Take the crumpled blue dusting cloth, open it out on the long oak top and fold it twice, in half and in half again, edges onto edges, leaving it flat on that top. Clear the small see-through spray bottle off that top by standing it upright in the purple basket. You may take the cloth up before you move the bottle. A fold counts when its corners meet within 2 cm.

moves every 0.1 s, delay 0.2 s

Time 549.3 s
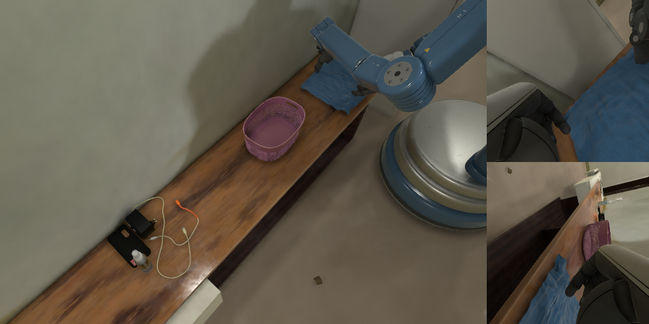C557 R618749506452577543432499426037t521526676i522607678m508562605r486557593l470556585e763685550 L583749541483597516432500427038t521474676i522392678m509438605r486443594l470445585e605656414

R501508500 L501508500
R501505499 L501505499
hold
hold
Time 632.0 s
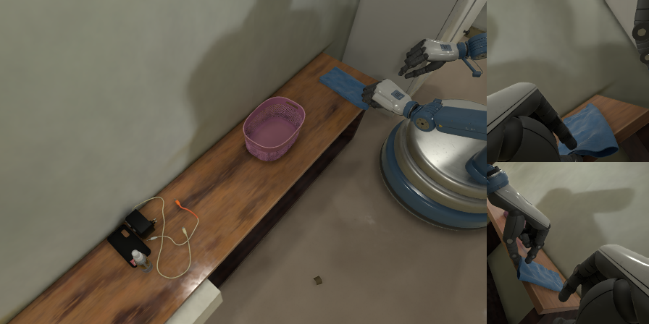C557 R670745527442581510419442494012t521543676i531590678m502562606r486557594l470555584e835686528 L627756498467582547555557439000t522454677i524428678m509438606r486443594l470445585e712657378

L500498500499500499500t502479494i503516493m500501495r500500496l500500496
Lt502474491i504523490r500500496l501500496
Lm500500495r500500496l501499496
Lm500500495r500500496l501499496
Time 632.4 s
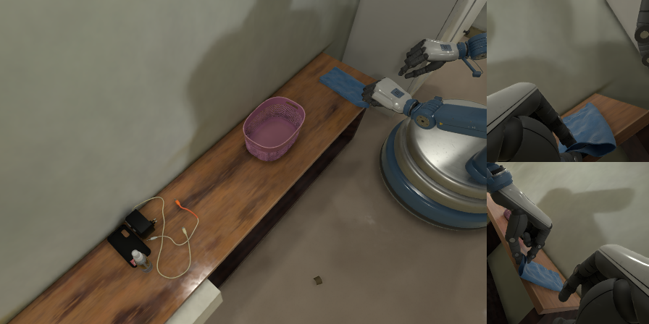C557 R670745527442581510419442494012t521543676i531590678m502562606r486557594l470555584e835686528 L627755498468583546555556438000t522450676i525429677m509438601r486443591l470445581e712657378

Lr500500496
Lt502475491i504523490m500500496r500499496l501499497
Lm500500496r500499496l500499497
Lm500500496r500499496l500499497
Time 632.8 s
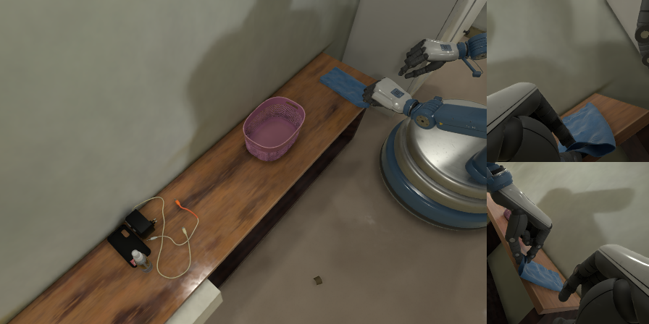C557 R670745527442581510419442494012t521543676i531590678m502562606r486557594l470555584e835686528 L627755498468583546555556438000t522450676i524430677m509438596r486443586l470444577e712657378

Lm500500496r499499496l500499497
Li503523489m500499496
Lt501474491r499498498l500499498
Lm500498498r500498498l500499499
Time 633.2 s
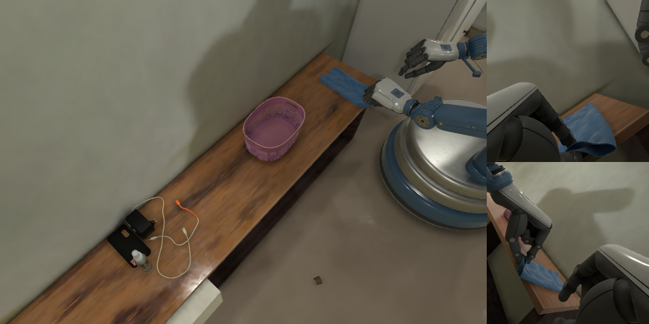C557 R670745527442581510419442494012t521543676i531590678m502562606r486557594l470555584e835686528 L627755498468583546555556438000t522450676i525430678m509438591r486442581l470442574e712657378

hold
Lr500498499
hold
Rr499500500
hold
hold
hold
hold
Rr501500500
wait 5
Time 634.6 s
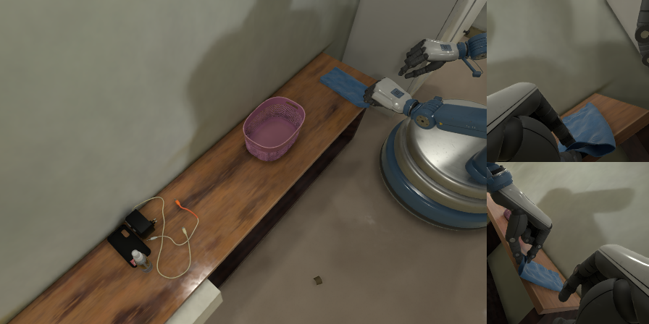C557 R670745527442581510419442494012t521543676i531590678m502562606r486557594l470555584e835686528 L627755498468583546555556438000t522450676i524429677m509436589r486439580l469441573e712657378

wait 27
Rr499500500
hold
hold
hold
hold
Rr501500500
hold
hold
hold
hold
hold
hold
L499495501499500499500
L497491503497500498500
L495484506495500496500
L493479509492500494500
L490472512490501491500
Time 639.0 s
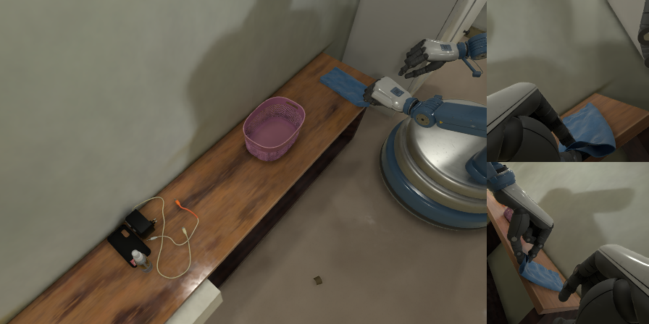C557 R670745527442581510419442494012t521543676i531590678m502562606r486557594l470555584e835686528 L626753498470585544556553437000t522450676i524429677m509436589r486439580l469441573e714657378

L487469514489500490500
L485469517488500490500
L483472520487500489500
L481475523486500488500e471533528
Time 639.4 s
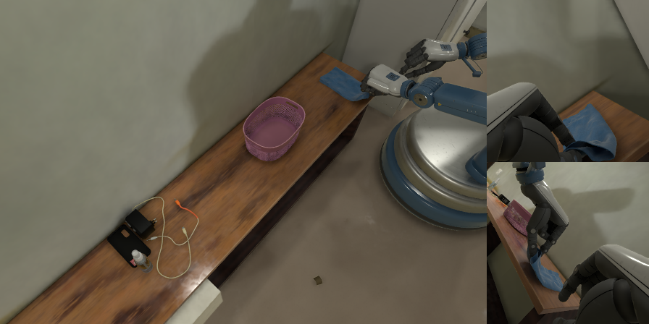C557 R670745527442581510419442494012t521543676i531590678m502562606r486557594l470555584e835686528 L621742503483594530563534430000t522450676i524429677m509436589r486439580l469441573e716661383

L478479525484499488500e445535524
L477484527484499488500e420532521
L475489527483500488500e404527523
L475495526483500488500e408525534
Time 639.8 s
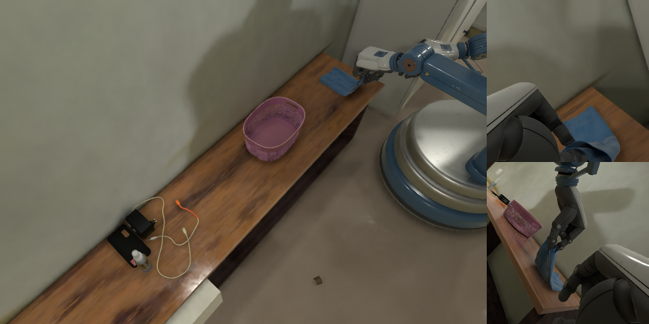C557 R670745527442581510419442494012t521543676i531590678m502562606r486557594l470555584e835686528 L615734511497599513567512426000t522450676i524429677m509436589r486439580l469441573e697674393

L475500526483500488500e421523546
L478504524485500488500e438519550
L482504521487501490500
L488503514491501493500
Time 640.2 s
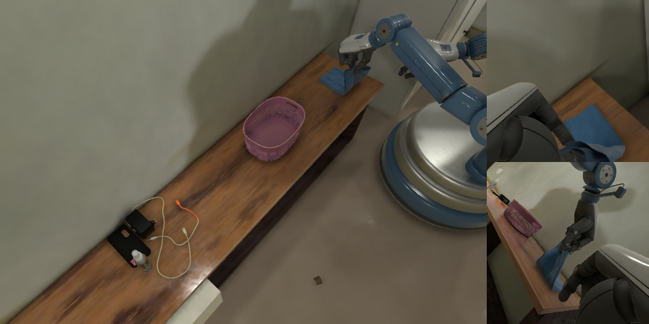C557 R669746527442581510418442494012t521543676i531590678m502562606r486557594l470555584e835686528 L606733520514599491567484428000t522450676i524430677m509436589r486439580l469441573e665683409

L492501509494501496500
L496500504497500498500
Li504524490
hold
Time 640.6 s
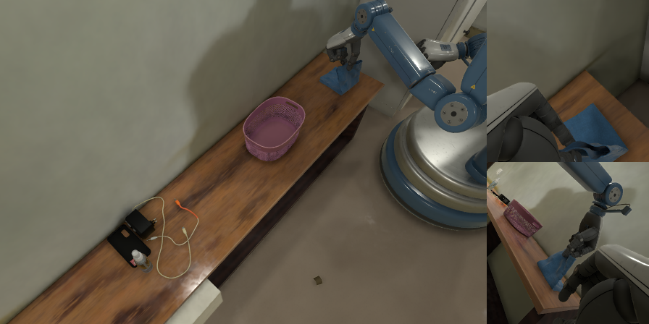C557 R669745527442581510419442494012t521543676i531590678m502562606r486557594l470555584e835686528 L601735525523595479564469430000t522450676i524430677m509436589r486439580l469441573e655685419

hold
Lt501472491i503524489
Li503524489
hold
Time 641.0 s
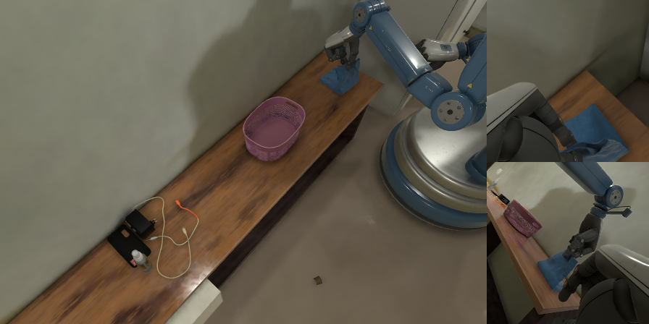C557 R669745527442581510419442494012t521543676i531590678m502562606r486557594l470555584e835686528 L601735525523595479564469430000t523451677i526431677m509436589r486439580l469441573e655685419

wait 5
Rr499500500
hold
hold
hold
hold
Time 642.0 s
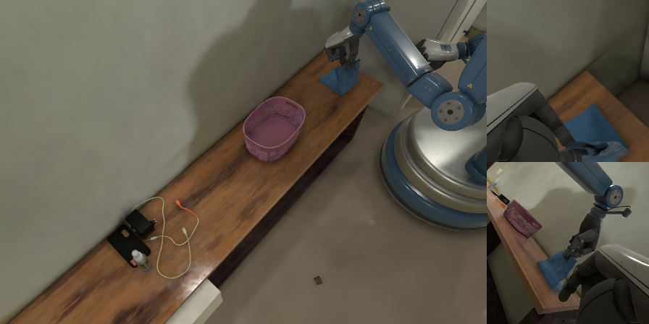C557 R669745527442581510419442494012t521543676i531590678m502562606r485557594l470555584e835686528 L601735525523595479564469430000t521449677i524430678m509436589r486439580l469441573e655685419

Rr501500500
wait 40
Rr499500500
hold
hold
hold
hold
Rr501500500
hold
L500500501
L499501503499500499500
L496504506497500498500
L493507509495500497500
L491511512494499495500
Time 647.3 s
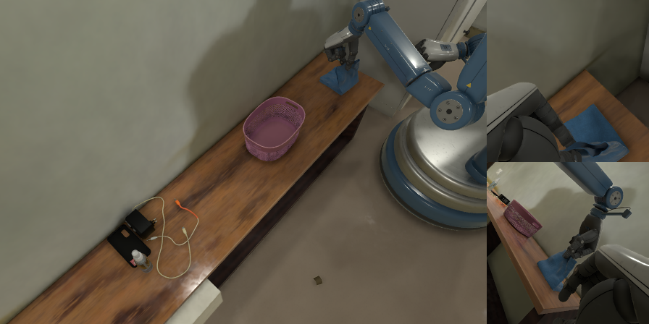C557 R670745527442581510419442494012t521543676i531590678m502562606r486557594l470555584e835686528 L600736527525594477564466431000t521449677i524430678m509436589r486439580l469441573e653685421

L490513515493499494500
L489515516493499495500
L490516515493500496500
L491515513493499496500
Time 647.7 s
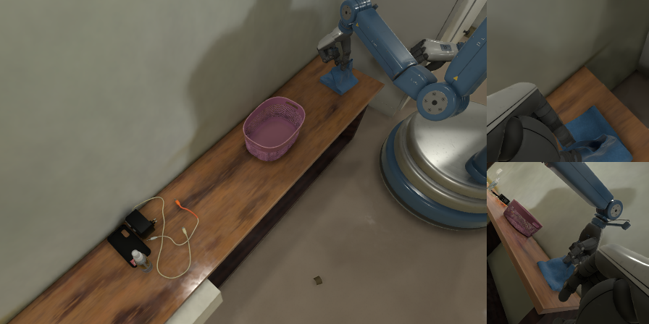C557 R669746527442581510418442494012t521543676i531590678m502562606r486557594l470555584e835686528 L596742532533589468561454436000t521449677i524430678m509436589r486439580l469441573e646686433

L493513511495499497500
L495510508496499498500
L497507505498500499500
L498503504499500500500
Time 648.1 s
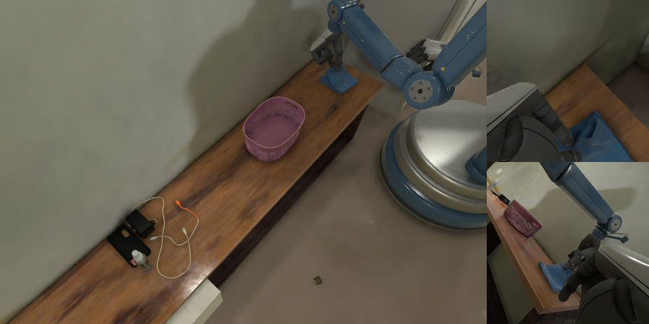C557 R669745527442581510419442494012t521543676i531590678m502562606r486557594l470555584e835686528 L594747536538585462559447440000t521449677i524430678m509436589r486439580l469441573e641687443

hold
hold
L501499499
hold
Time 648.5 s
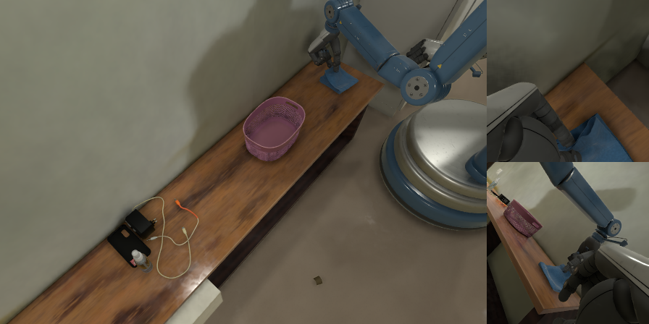C557 R669745527442581510419442494012t521543676i531590678m502562606r486557594l470555584e835686528 L593748537538584461559446440000t521449677i524430678m509436589r486439580l469441573e640686445

hold
hold
hold
L501498500
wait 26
Rr499500500
hold
hold
hold
hold
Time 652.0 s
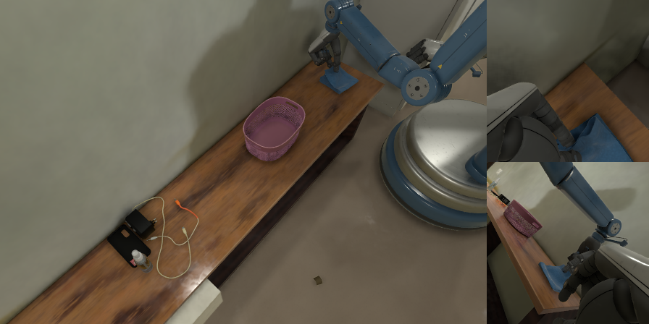C557 R669745527442581510419442494012t521543676i531590678m502562606r486557594l470555584e835686528 L593748537538584462559446440000t521449677i524430678m509436589r486439580l469441573e640686444

Rr501500500
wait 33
L501500500
L500502500
L500504501501500501500
L499505501502500502500
L500505501502500502500t502481493i503515493m500501504r500501502l501501502
L500503501502500502500t501495498i500496499m500503510r500503509l501501505
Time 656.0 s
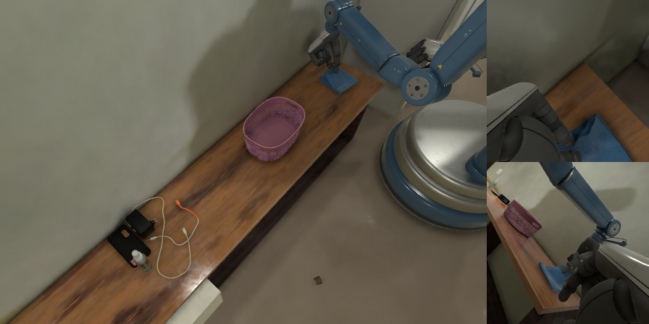C557 R669746527442581510419442494012t521543676i531590678m502562606r486557594l470555584e835686528 L593750537537585462560447440000t521449677i524430678m509436589r486439580l469441573e641687444

L500501501502500502500t500506500i498483501m500501510r500502507l502504508
L500499500503500502500t500509501i497480501m500500509r500502510l501502509
L499497501503500503500t500510501i498484500m500499505r500501507
L499496501504500504500t500504500i499495500r500502504l500500504
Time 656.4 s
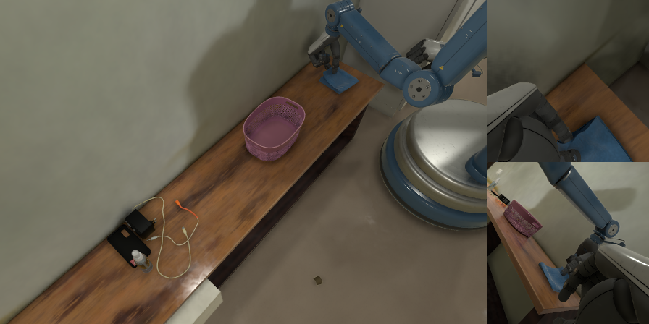C557 R669745527442581510419442494012t521543676i531590678m502562606r486557594l470555584e835686528 L592752537535587464561450439000t522450676i523420678m509438599r486442587l470444579e642687443

L499496502506500506500m500500503r500500502
L498496503509500508500
L497494504512500511500
L496492504513500513500i500501500m499501501
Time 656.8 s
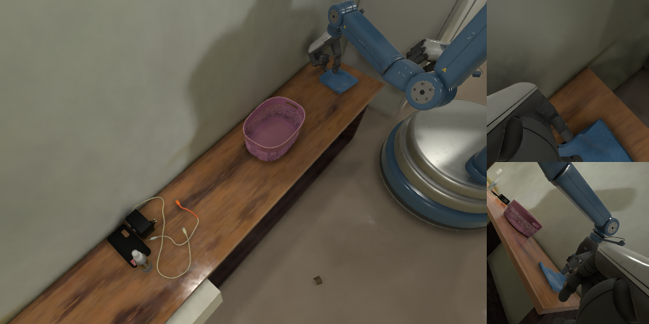C557 R669746527442581510419442494012t521543676i531590678m502562606r486557594l470555584e835686528 L591751538529591470564458435012t522456676i522410678m509438604r486443593l470445584e645687438

L496488503513499513500
L496483501513499513500
L497480499512500511500
L499480497510500509500
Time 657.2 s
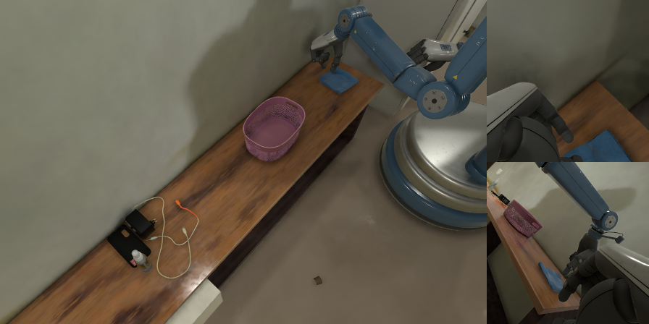C557 R669745527442581510419442494012t521543676i531590678m502562606r486557594l470555584e835686528 L588748541513598486569481430011t522456676i522411678m509438605r486443594l470445584e653687429

L499483498507500507500
L500489498505500505500
L500493500
hold
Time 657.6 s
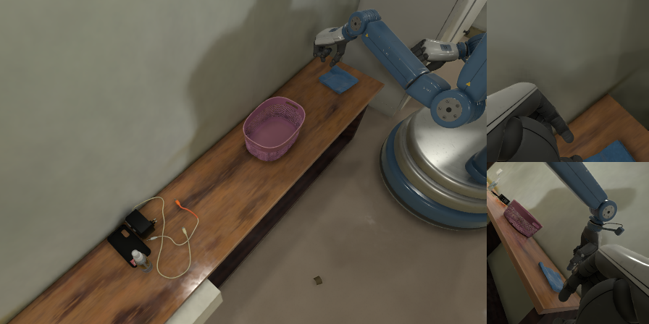C557 R670745527442581510419442494012t521543676i531590678m502562606r486557594l470555584e835686528 L587741541501600499570498429011t522456676i522411678m508439605r486443594l470445584e658687422

Li501500500
hold
Lm499500500
L501499499
hold
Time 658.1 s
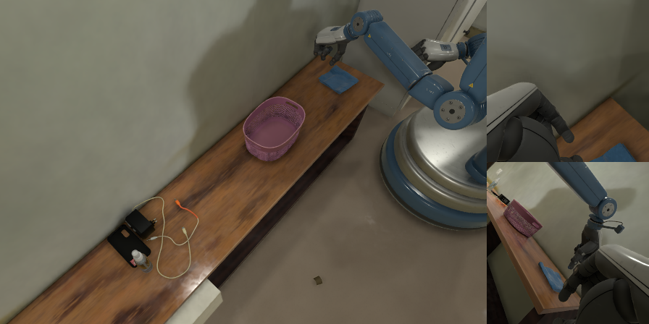C557 R669745527442581510419442494012t521543676i531590678m502562606r486557594l470555584e835686528 L587740541500600500570500429011t522456676i523411678m508438605r486443594l470445584e659686421

Rr499500500
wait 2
Lm499500500
hold
Rr501500500
Li501500500
hold
Lm499500500
Li501499500
Li500499500
hold
Lm499500500
hold
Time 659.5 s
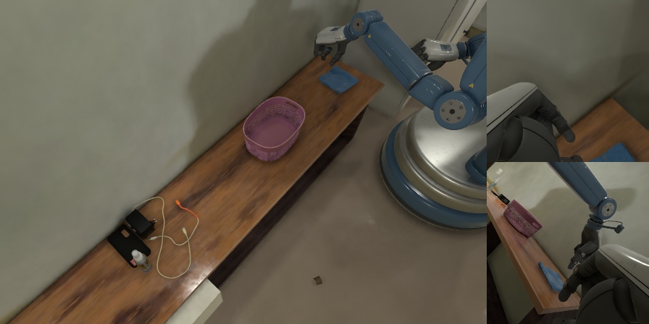C557 R669745527442581510419442494012t521543676i531590678m502562606r486557594l470555584e835686528 L587740541500600500570500429011t522456676i526412678m505438606r486443594l470445584e659686421

Li501500500
Lm499500500
hold
Li500499500m499500500
Li500499500m499500500
hold
Li501499500m499500500
Lm498500500
Li501499500
hold
Li501499500m498501499
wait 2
Li501498500m498500500
hold
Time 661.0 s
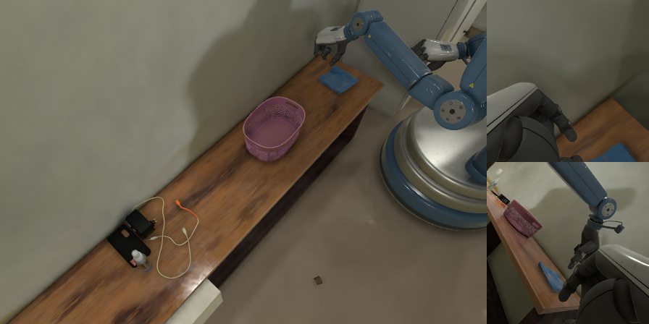C557 R669745527442581510419442494012t521543676i531590678m502562606r486557594l470555584e835686528 L587740541500600500570500429011t522456676i531412678m501438606r486442594l470444584e659686421

hold
hold
hold
hold
Lr499501500
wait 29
Lr499500500
hold
hold
hold
hold
hold
hold
hold
hold
hold
hold
hold
hold
hold
hold
hold
hold
Lr501500500
hold
hold
hold
hold
Rr499500500
hold
hold
hold
hold
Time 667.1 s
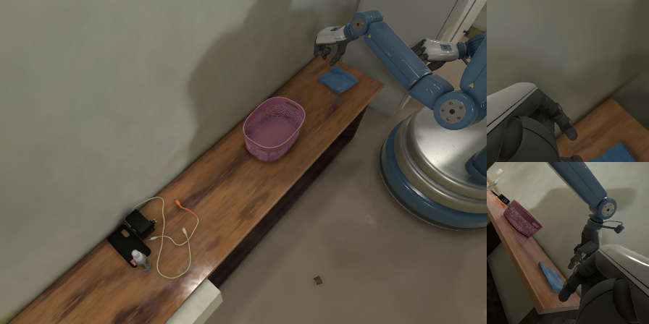C557 R669745527442581510419442494012t521543676i531590678m502562606r486557594l470555584e835686528 L587740541500600500570500429011t522456676i531411678m501438606r484443594l470445585e659686421

Rr501500500
hold
hold
hold
hold
hold
hold
hold
hold
hold
hold
hold
hold
hold
hold
Lr499500500
hold
hold
hold
hold
hold
hold
hold
hold
hold
hold
hold
hold
hold
hold
hold
hold
Lr501500500
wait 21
Lr499500500
hold
hold
hold
hold
hold
hold
hold
hold
hold
hold
hold
hold
hold
hold
hold
hold
hold
Lr501500500
hold
hold
hold
hold
hold
hold
hold
hold
hold
hold
hold
hold
hold
hold
hold
hold
hold
hold
hold
Lr499500500
hold
hold
hold
hold
hold
hold
hold
hold
hold
hold
hold
hold
hold
hold
hold
hold
Lr501500500
hold
hold
hold
hold
hold
hold
hold
hold
Rr499500500
hold
hold
hold
hold
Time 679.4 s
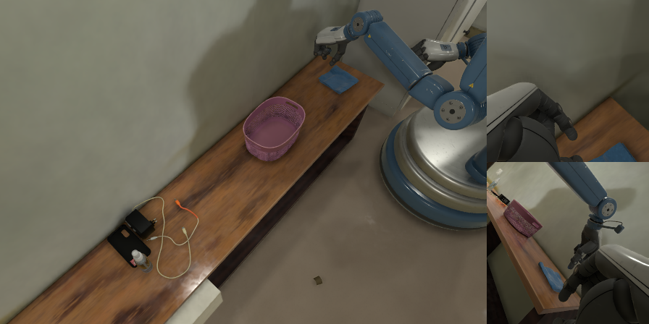C557 R669745527442581510419442494012t521543676i531590678m502562606r486557594l470555584e835686528 L587740541500600500570500429011t522456676i531411678m501438606r485443594l470445585e659686421

Rr501500500
hold
hold
hold
hold
Lr499500500
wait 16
Lr501500500
hold
hold
R501498500 L500498499
R500493499 L500493496501499500500i499500500
R500486498 L499487492502497500500
R499475497500500501500 L497477485503495500500
R498464496 L495469478504494500500
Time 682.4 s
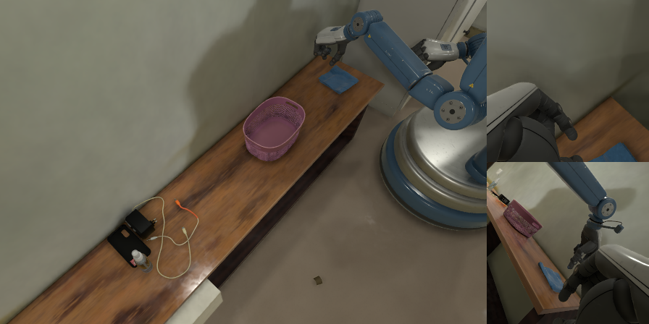C557 R669744527442581510419442494012t521543676i531590678m502562606r486557594l470555584e836686529 L586739540500600501571500429011t522456676i531411678m501438606r485443594l470445585e659686420

R497454494499500502500e503497516 L494460471506492500500
R497448493e502497518 L493455467507491500500
R497445493499499502500 L492453465507490500500
R496443493499499502500 L490454464506490499500t500505500i501495500
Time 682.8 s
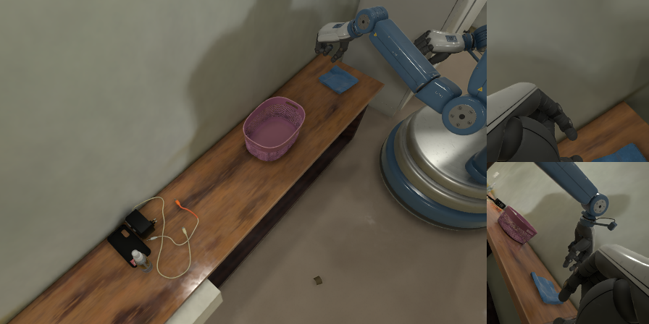C557 R668729525441580509420441495012t521543676i531590678m502562606r486557594l470555584e837685533 L584726531500600508577505437011t522456676i531411678m501438606r485443594l470445585e665684411

R496444493499499503500 L485459463506489499500t500509500i501491500
R496444492 L479464462506489500500t500511500i500488500
R496445492499499502500 L473470461506488500500t500512500i499488500
R496445493499500502500 L469474459505488499500t500511500i499489500
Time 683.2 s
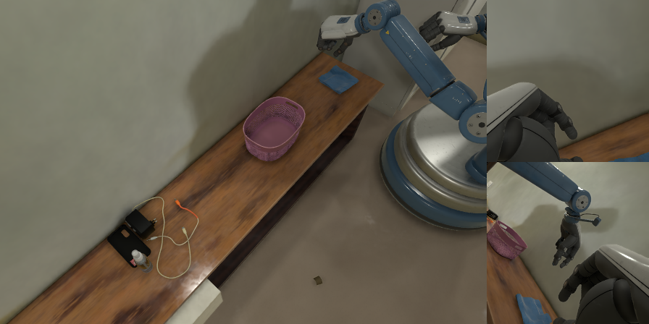C557 R666704521438578508421439495012t521543676i531590678m502562606r486557594l470555584e836685539 L578707515498598519587511451023t521464676i532403678m501438606r485443594l470445585e670681403

R497450494499500503500 L465477458505487499500t500511500i499489500
R498457494 L464478458506488500500t500511500i498489500r499500500
R498469496 L465478458506487500500t500512500i498489500
R499479497500499501500e490501509 L465478458505487500500t500512500i497489500
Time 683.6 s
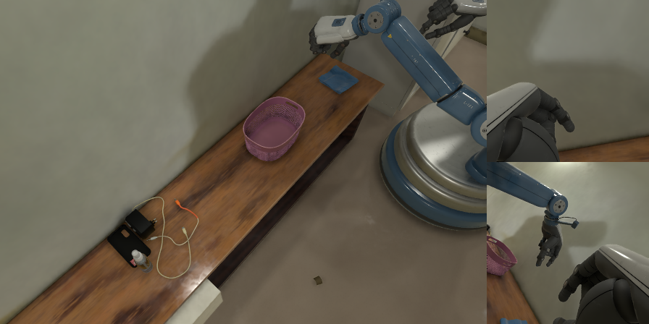C557 R665686519437577507423437496012t521543676i531590678m502562606r486557594l470555584e830686541 L566698501496597526593513465041t521476677i531390678m501438606r485443594l470445585e671678399

R500490498 L465478458505487500500t500512500i500490501
L464478458505488500500t500511500i500489501
L464478459506488500500t500511500i500489500
L464478459506487501500t500511500i494489499
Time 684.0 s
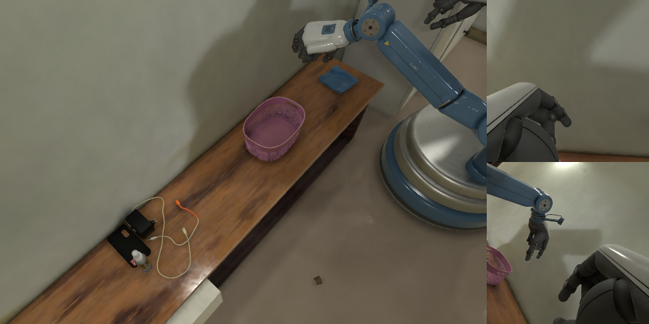C557 R664679518436577506423436495012t521543676i531590678m502562606r486557594l470555584e828686543 L552690485492594533597515483063t521491677i529376678m501438606r484443594l469445585e669677397

L465479459505487501500t500508500
L466478458505487500500i499496500
L466478458505487500500i498499500
L465479458505487501500
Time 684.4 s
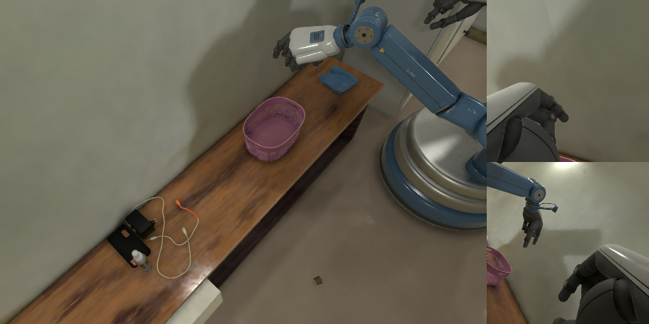C557 R664679518436576506423436495012t521543676i531590678m502562606r486557594l470555584e828686543 L535680466485591540599515503082t521504677i524363678m501438606r484443594l469445585e665676397

L465481458506487501500i498500500
L466483457506486502500i498500500e486499503
L467486456506485502500
L467489455506484503500
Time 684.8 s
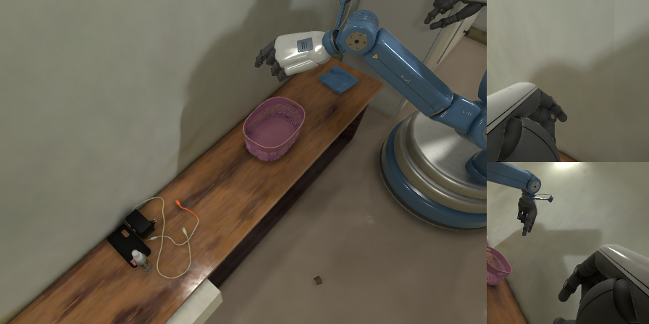C557 R664679518436576506423436495012t521543676i531590678m502562606r486557594l470555584e828686543 L522673452479587544597514519083t521504677i523362678m501438606r484443594l469445585e658675398

L467491455506484504500
L467491454506484504500
R501499500 L467491454506484504500i499501500
L467491454507484504500m501500500
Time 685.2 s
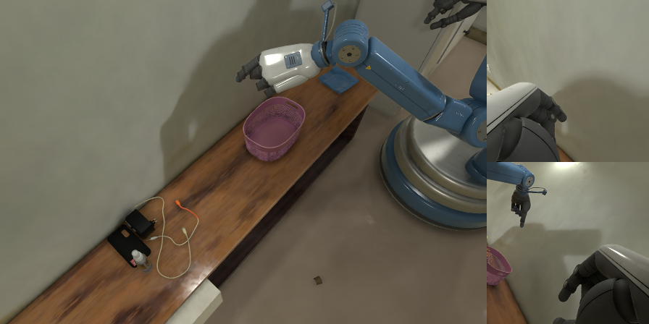C557 R664679518436576506423436495012t521543676i531590678m502562606r486557594l470555584e828686543 L506668431465581547589514543083t521504677i522362678m501438606r484443594l469445585e653676401

L468492454506483504500
L467491455506483504500e478499513
L468491455506483504500
L467491455506483504500
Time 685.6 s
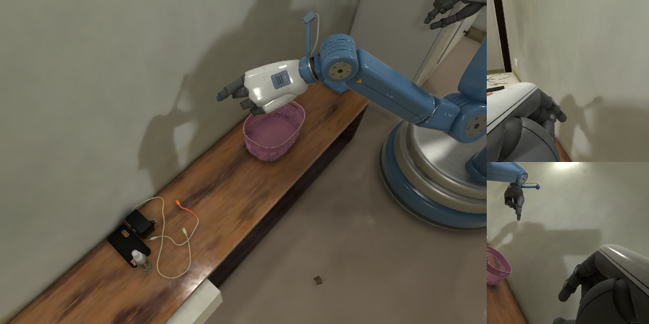C557 R664679518436576506423436495012t521543676i531590678m502562606r486557594l470555584e828686543 L494665415454576546579512560083t521504677i522362678m502438606r484443594l469445585e644676406

L467492455506483504500m499500500
L467492455506483504500
L468493456506483504500
L468494456505483505500e469490515
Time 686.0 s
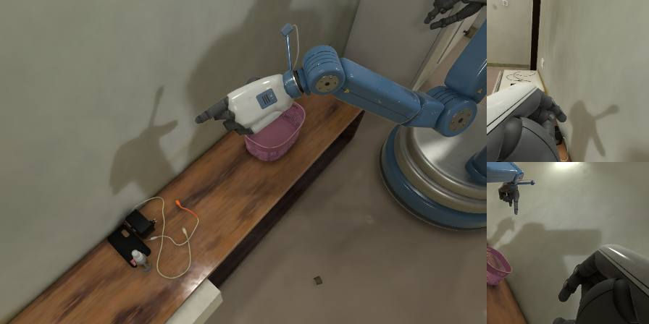C557 R664679518436576506423436495012t521543676i531590678m502562606r486557594l470555584e828686543 L478662394439568542562508578083t521504677i522362678m501438606r484443594l469445585e633674411

L468497457505482506500e470491518
L468499457504481508500e470491522
L468501459504481509500e468490526
L468502459503480509500e466487528
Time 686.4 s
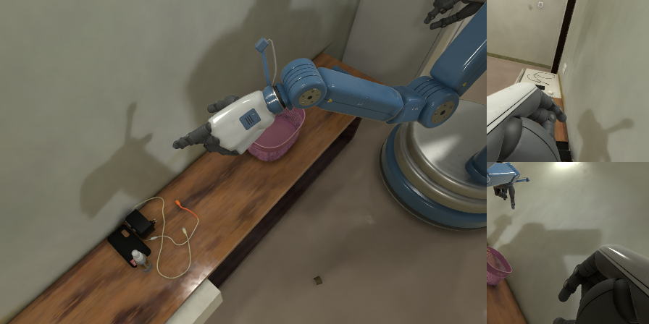C557 R664679518436576506423436495012t521543676i531590678m502562606r486557594l470555584e828686543 L466660378428561534546504589083t521504677i522362678m501438606r484443594l469445585e621670417

L468503459503480509500
L469503459503480509500
L472502463503482508500
L476502470502484507500
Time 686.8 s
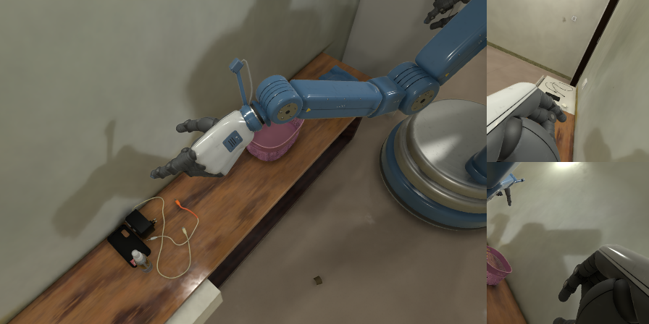C557 R664679518436576506423436495012t521543676i531590678m502562606r486557594l470555584e828686543 L452662361415550518523502597083t521504677i522362678m501438606r484443594l469445585e607662425

L483500478501488505500
L489500486500491503500
L495498493500495502500
hold
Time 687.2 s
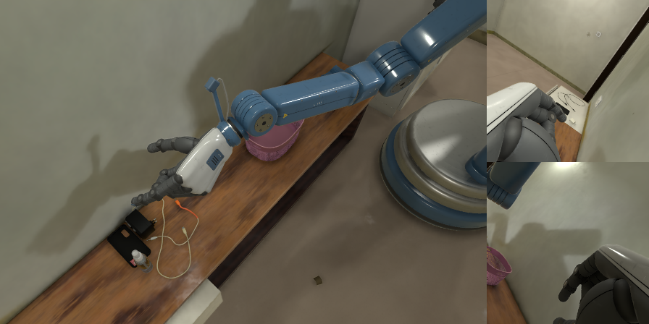C557 R664679518436576506423436495012t521543676i531590678m502562606r486557594l470555584e828686543 L443663348409542505505500600083t521504677i522362678m501438606r484443594l469445585e595653431

hold
hold
hold
hold
